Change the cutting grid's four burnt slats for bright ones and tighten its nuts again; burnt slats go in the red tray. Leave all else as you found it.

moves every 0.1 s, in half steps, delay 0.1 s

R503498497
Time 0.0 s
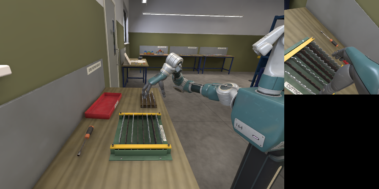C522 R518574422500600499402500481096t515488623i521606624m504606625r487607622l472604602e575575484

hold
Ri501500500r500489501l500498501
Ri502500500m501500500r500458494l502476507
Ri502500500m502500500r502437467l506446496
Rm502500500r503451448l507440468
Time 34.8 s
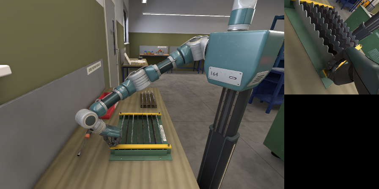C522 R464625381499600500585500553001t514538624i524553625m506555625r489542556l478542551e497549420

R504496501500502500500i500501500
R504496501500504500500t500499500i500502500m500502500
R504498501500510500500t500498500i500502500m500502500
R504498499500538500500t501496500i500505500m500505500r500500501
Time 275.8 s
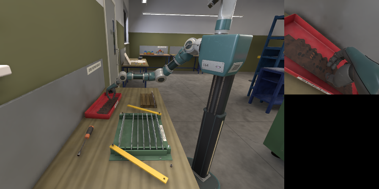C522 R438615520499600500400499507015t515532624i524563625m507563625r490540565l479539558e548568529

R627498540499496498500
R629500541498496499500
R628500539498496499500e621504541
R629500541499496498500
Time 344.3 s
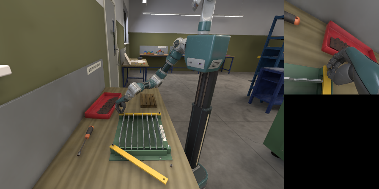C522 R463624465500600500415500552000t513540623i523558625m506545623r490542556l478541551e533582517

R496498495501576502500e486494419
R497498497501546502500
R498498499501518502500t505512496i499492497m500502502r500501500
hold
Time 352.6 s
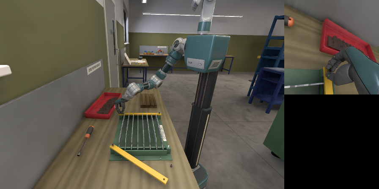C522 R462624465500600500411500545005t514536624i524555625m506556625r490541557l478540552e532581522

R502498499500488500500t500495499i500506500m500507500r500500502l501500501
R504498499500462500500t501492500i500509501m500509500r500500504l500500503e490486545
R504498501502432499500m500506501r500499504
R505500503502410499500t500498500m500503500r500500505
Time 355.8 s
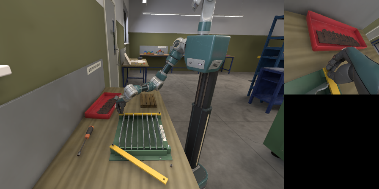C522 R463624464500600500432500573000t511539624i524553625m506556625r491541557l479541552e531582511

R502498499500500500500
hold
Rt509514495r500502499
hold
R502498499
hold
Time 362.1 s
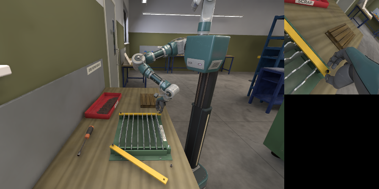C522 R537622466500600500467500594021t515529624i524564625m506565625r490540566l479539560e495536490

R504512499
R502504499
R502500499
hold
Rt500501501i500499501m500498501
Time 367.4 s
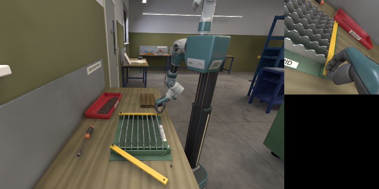C522 R535623466500600500402500520001t515537624i525552625m505553625r490543556l478542551e566586544

R499498498501496502500t500499500i500502500m500502500
R502498499500494500500t500499500i500503500m500503500
R502498499500488500500t500499499i500503500m500503500
R501500498500462500500t500494499i501509500m500508500r500498502l500499502
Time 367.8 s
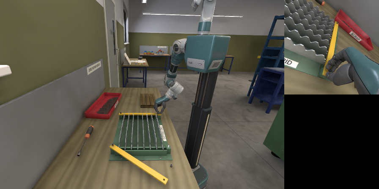C522 R535623466500600500401500512007t515535624i525556625m505557625r490543556l478542551e565585545

R503500497502434499500t500491499i499509500m500508500r500499504
R504500499502412499500t500494500r500497504l501498505e413434580
R502498499501398498500t500498500m501503500r500499505l501499503
R502500499501394498500t500501501r500500504
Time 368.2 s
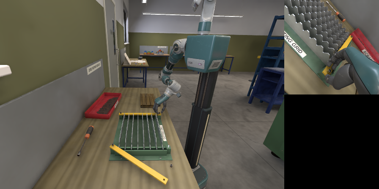C522 R535623466499600501410500456021t515528624i524564625m506564625r490540561l478540555e549573560

R504500499499394498500r500500504l500500502
R506498498499394498500r500500502
R504498499501394498500r500500502
R502498499501400496500r500500502l500500502e410416498
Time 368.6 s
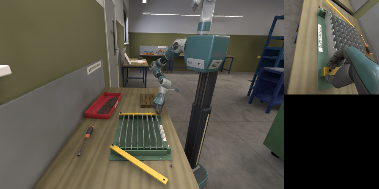C522 R536623466499600501478501402021t515529625i524564625m506565625r490540565l478540557e530554567

R500498500499410496500
R499498498499418498500
R501498498499422498500l501499501
R502498499499424498500
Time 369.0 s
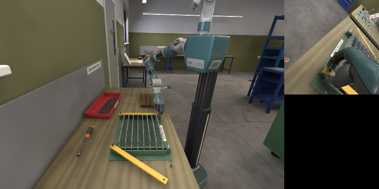C522 R536623466499600501532501405021t515529625i524564625m506565625r490540566l478540559e514542562

R502500499499422498500
R502500499501412498500
R501498498502404499500
R503498497502406499500
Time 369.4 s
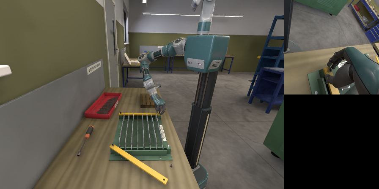C522 R536623466499600500587501451021t515529625i524564625m506565625r490540566l479539560e505540550

R506498498501418498500
R504498499501448498500
R502500499502478499500
hold
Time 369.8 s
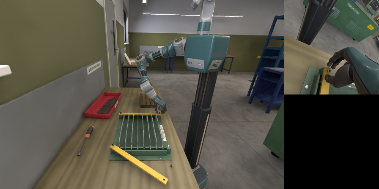C522 R536623466500600500598500481021t515529625i524564625m506565625r490540566l479539560e501542541

hold
hold
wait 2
R504500499
hold
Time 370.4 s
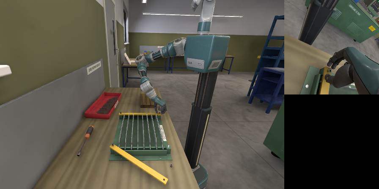C522 R536623466500600500598500481021t515529625i524564625m506565625r490540566l479539560e501542540

R504500499
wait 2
R502500499500498500500t500505500i500496500m500496500
R502500499500494500500
R502500499500492500500t500505500i500495500m500496500
R502502499500492500500t500505500i500495500m500496500
Rt500505500i500495500m500496500
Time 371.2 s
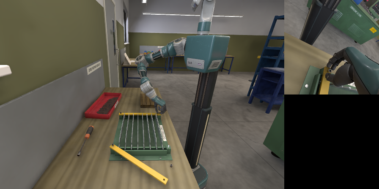C522 R536623466500600500599500485011t515534625i524560625m506560625r490540566l479539560e501542539

Rt500505500i500495500m500495500
R504502499501502502500t500506499i500495500m500495500
R504502499500510500500t500501499i500495500m499500500e500494508
R504502501500538500500t500505498i499498499m500499499r500500499e510490533
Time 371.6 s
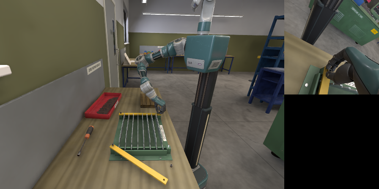C522 R536623466500600500599500485003t515537625i524554626m506555626r490540566l479539560e500542539

R504502501498568501500t501512496i499498498m500497498r500500497l500500498
R504502499499592502500t502517494i498495497m500494497
R506500498498602501500r500500497l501500497
R506500498498596501500t503514495r500500497e548504571
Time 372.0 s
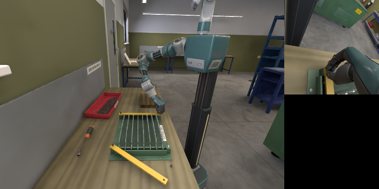C522 R536623466500600501577501436001t514539624i524553625m506555625r490540564l479539558e507539553

R505500496498586501500r500500497l501501497
R505500496498580501500r500500497
R505500496498578501500
R505500496498580501500r500501497l500500498
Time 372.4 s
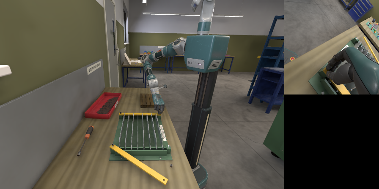C522 R536623466500600501524500403000t514539624i523553625m506555625r490540560l479540554e517544564

R505500494499586502500
R505500494499594502500
R505500494499604502500r499501498l500501498
R503498495499608502500
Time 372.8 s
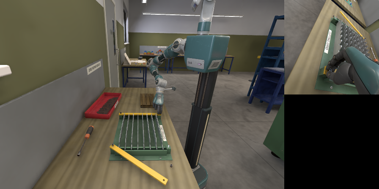C522 R536623466500600500459500409000t514538624i523552624m506555625r491541558l479540553e534558567

R502498493499610502500
R500498494499610502500t505515495r500502499l500501499
R501498496499608502500
R501500496499600502500e595572420
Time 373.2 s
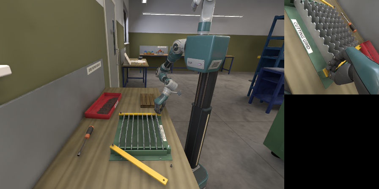C522 R535623466500600500406500466000t509539623i523552624m506555625r490543556l478541551e557578555

R499500498499588502500
R499498498501558502500
Rt505513496
R499498498500506500500
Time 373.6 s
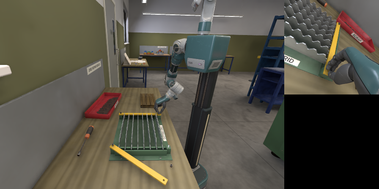C522 R535623466500600500402500519000t510540623i523553625m506556625r490543556l478542551e568586544

hold
Rt504511496
Rt502505499i499498499m500497499
Rt500499500i500501500m500501500
R499498498500498500500
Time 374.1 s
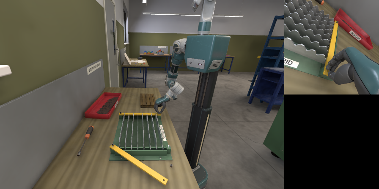C522 R535623466500600500402500519002t509538624i523554625m506557625r490543556l478542551e569586543

Rt501499500i500502500m500502500
R502498499500498500500t501499500i500503500m500502500
R502498499500494500500t501497500i500504500m500504500
R502500499502472499500t503491500i500509500m500507500r500498504l500499504
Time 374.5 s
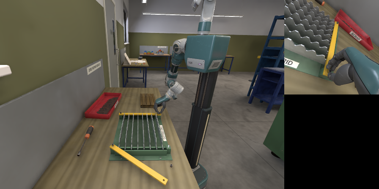C522 R535623466500600500401500514008t510535624i523557625m506560625r490543556l478542551e568586544

R502500499502442499500t504492500m500505500r500499503l500499503e442464559
R502500499500416500500t504495500m500503500r500498506l501498505
R502500499500402500500i500502501r500499504l500500503
R502500499501396498500r500500504l500500503
